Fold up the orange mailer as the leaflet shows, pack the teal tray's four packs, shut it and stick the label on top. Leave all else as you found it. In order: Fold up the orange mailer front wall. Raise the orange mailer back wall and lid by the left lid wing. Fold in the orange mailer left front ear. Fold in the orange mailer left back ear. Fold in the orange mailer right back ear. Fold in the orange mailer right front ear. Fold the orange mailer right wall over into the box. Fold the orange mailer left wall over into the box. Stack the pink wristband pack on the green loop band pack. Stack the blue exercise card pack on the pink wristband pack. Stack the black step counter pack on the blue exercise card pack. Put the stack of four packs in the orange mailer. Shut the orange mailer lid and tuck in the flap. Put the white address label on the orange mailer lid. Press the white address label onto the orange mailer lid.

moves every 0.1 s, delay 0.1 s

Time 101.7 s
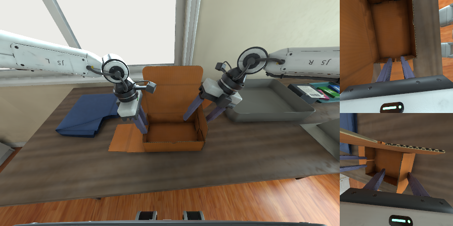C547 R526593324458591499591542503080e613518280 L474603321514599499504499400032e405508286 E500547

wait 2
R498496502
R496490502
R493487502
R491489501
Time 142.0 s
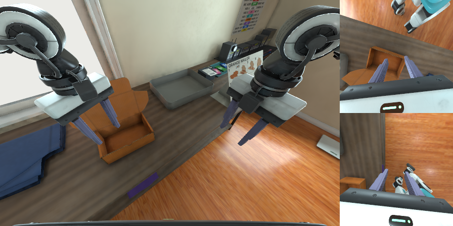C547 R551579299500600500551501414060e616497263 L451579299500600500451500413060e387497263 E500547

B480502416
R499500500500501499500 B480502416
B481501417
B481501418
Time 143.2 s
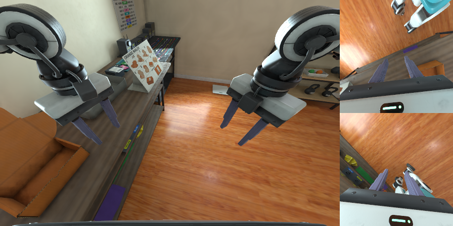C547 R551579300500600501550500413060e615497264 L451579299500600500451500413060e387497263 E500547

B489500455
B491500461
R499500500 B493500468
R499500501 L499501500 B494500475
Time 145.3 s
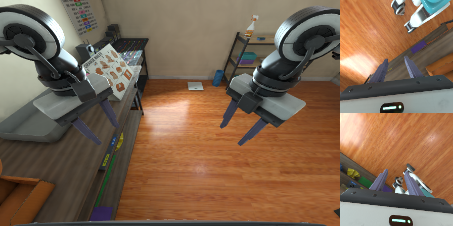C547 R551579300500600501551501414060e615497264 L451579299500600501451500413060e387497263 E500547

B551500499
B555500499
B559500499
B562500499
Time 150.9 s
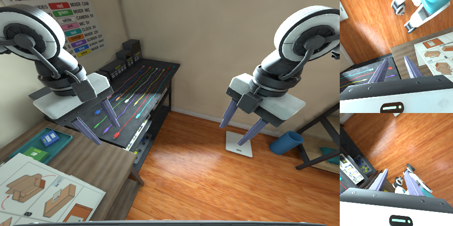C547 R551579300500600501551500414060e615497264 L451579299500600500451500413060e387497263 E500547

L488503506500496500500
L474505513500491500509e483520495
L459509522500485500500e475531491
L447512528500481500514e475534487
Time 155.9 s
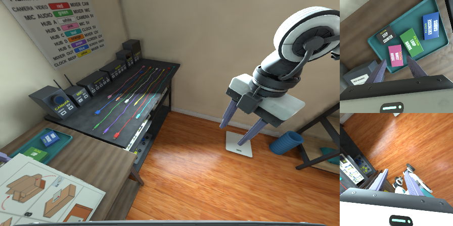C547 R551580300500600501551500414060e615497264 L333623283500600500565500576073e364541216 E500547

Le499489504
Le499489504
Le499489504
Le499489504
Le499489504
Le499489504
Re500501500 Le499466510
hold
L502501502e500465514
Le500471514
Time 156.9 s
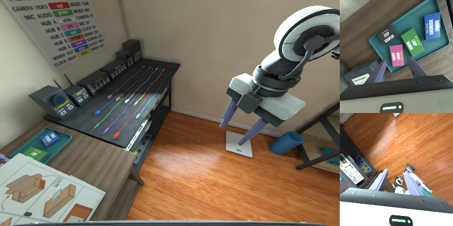C547 R551579300500600501551500414060e615497264 L332622282500600500564500577073e364538216 E500547

Le500476514
hold
Le501485509
Le501488507
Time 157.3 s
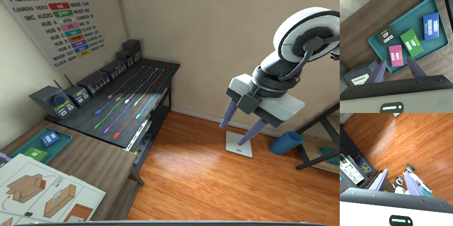C547 R551580300500600501551500414060e615497264 L333623283500600500565500576073e364530219 E500547

L500500499e501490506
Le501490506
Le502488506
Le502488507
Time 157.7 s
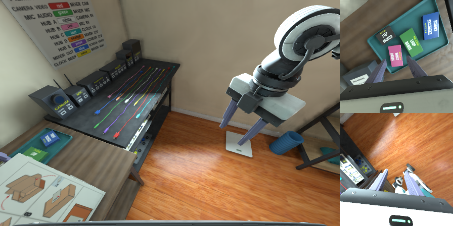C547 R551579300500600501551500414060e615497264 L333623283500600500565500576073e365525222 E500547

Le502489509
Le503486510
hold
hold
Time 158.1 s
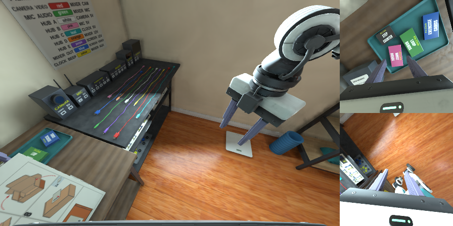C547 R551579300500600501551500414060e615497264 L333623283500600500565500576073e366519225 E500547

hold
L500502500500500500496
L500508500
L501515500500501500495
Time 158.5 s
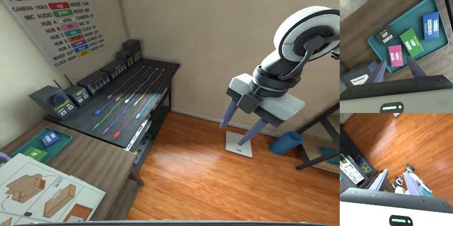C547 R551580300500600501551500414060e615497264 L333623283500600500565500576073e366519226 E500547

L501522499
L500526499
L500524500
L500519501
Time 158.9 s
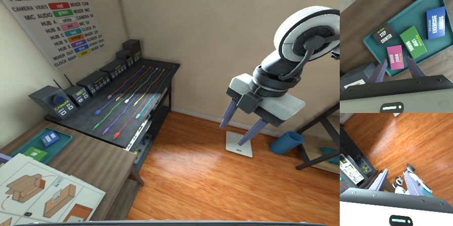C547 R551580300500600501551500414060e615497264 L333632283500600500566500575068e365525227 E500547

L500513500
L500508500
hold
hold
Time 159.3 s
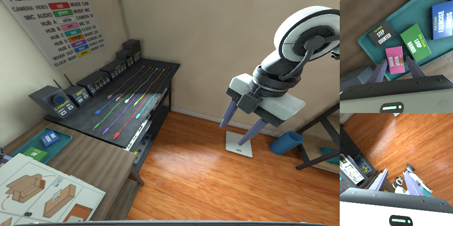C547 R551579300500600501551500414060e615497264 L333638283500600500566500575068e364530227 E500547

L500500500500500500460
L500500499499500500460
L500500500500500500460
L500500500500500500460
L500500500500500500490
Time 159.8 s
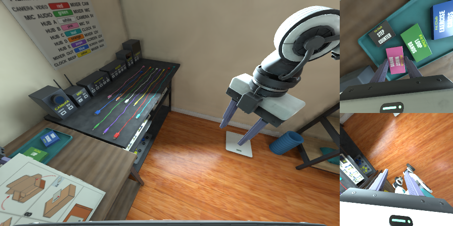C547 R551579300500600501551500414060e615497264 L333638283500600500566500575054e364530227 E500547

L500500500500500500490
L500499500500500500490
L500495500500500500490
L500488500
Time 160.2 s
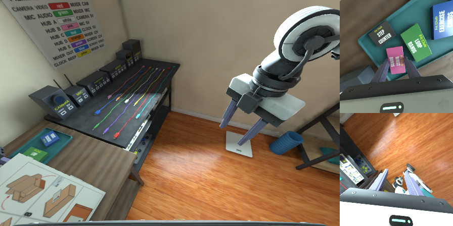C547 R551579300500600501551500414060e615497264 L333638283500600500566500575053e364530227 E500547

L500478500
L500470500
L500468500
L501473500
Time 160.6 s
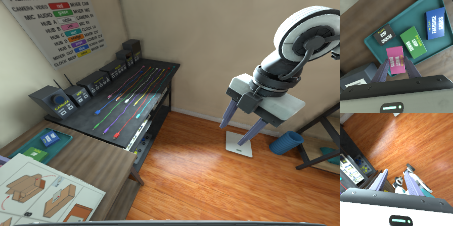C547 R551580300500600501551500414060e615497264 L333627283499600500566500575053e365523227 E500547

L501484500
hold
hold
hold
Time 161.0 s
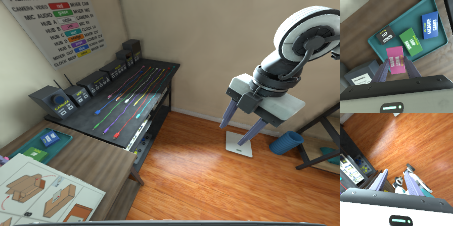C547 R551580300500600501551500414060e615497264 L333622283500600500566500575053e366518226 E500547

L502501514500492500500
L504502527500485500500
L505504529500484500500
L504504526500486500500
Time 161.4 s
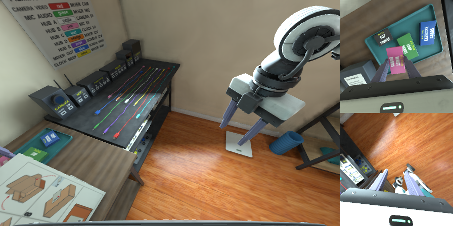C547 R551580300500600501551500414060e615497264 L335622290500600499555501584053e365523228 E500547

L503503524501486500500e499573501
L501503524501485500500e506573510
L504505526500486501500e510552522
L504516519499491501500e509530520
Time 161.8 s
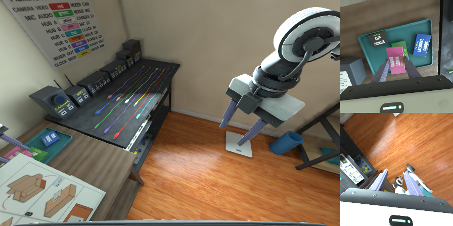C547 R551580300500600501551501414060e616497264 L336624301501600500535499594053e365550230 E500547

L502524511500496501500
L501522505501498500500
L500515502
L500509501
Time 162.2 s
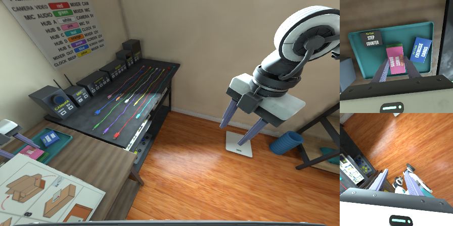C547 R551579300500600501551500414060e616497264 L337632304500600500528500596053e368560237 E500547

L500505501500501501515
hold
L500500500500500500500
hold
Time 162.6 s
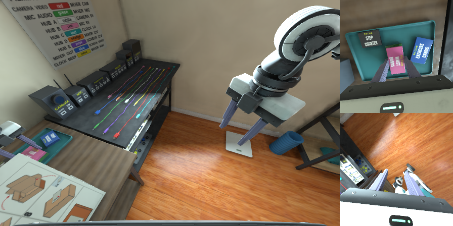C547 R551579300500600501551501414060e615497264 L337634305500600500529500596056e368561237 E500547

L500500500
hold
L500499500
L500493500
L500485502500501500503
L501471512501505502500
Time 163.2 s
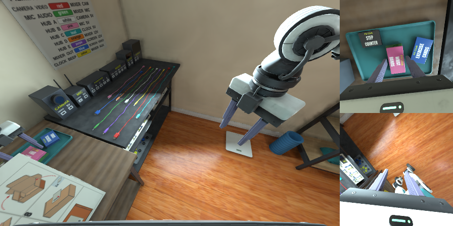C547 R551579300500600501551500414060e615497264 L337633305500600500529500596068e368560237 E500547

L503464525502510504507
L505475544504518507500
L507491554504523508500
L506502543503518506500
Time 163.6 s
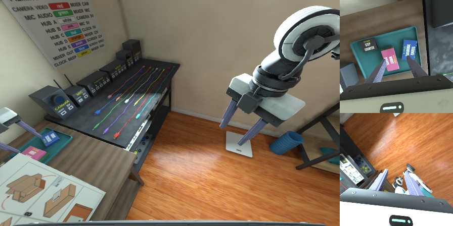C547 R551579300500600501551501414060e615497264 L338621316494600504543499590075e369559244 E500547

L503506525502510504500
L500505510
L500502503501501501500
hold
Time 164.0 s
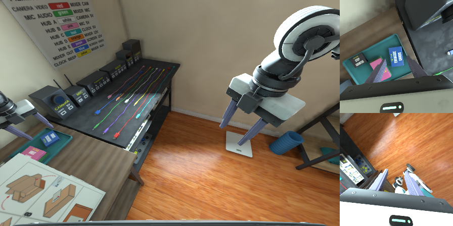C547 R551579300500600501551500414060e615497264 L339622328489599508559500581075e373562253 E500547

hold
hold
Le497494498
Le495488497
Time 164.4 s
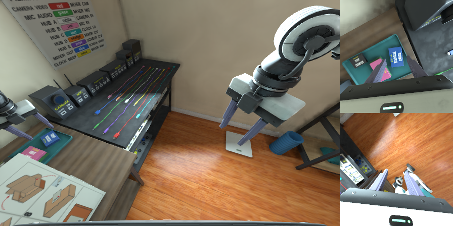C547 R551579300500600501551500414060e615497264 L339622328489599508559500581075e373562252 E500547

Le494485497
Le495486497
Le496487497
Le496486499
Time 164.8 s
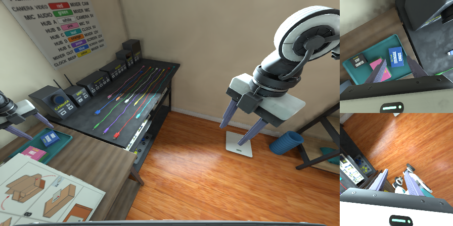C547 R551579300500600501551500414060e615497264 L339622328488599508559500581075e371556251 E500547

L500499500e497487499
Le497486501
hold
Le498488500
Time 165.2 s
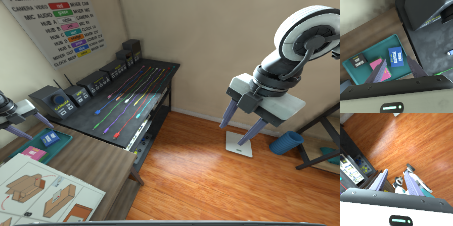C547 R551579300500600501551501414060e615497264 L339622328489599508559500581075e370550251 E500547

hold
Le499489500
Le499488501
Le499487503
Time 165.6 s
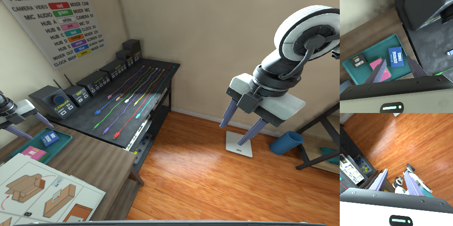C547 R551579300500600501551501414060e615497264 L339623328489599508559500581075e369546251 E500547

L500500500
Le500490501
L500500500e500488502
Le500488503
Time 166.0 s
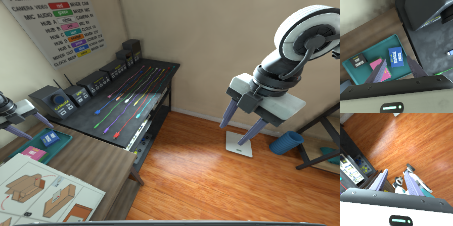C547 R551579300500600501551501414060e615497264 L339623328489599508559500581075e369542252 E500547

Le500489502
Re501500500 Le501489503
hold
hold
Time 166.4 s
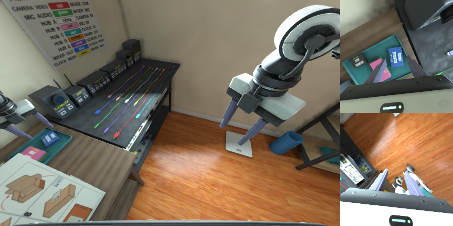C547 R551579300500600501551501414060e616497264 L339622328489599508559500581075e369537253 E500547

hold
hold
L504508494500500500496
L509516490500500500495
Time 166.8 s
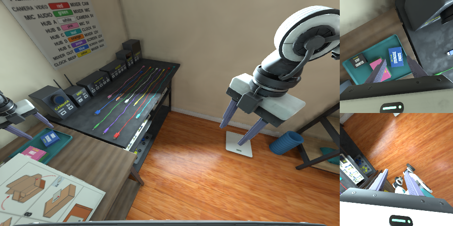C547 R551579300500600501551501414060e616497264 L340623328489599508559500581075e369536254 E500547

L506523492
L502525497
L501523500
L501519501
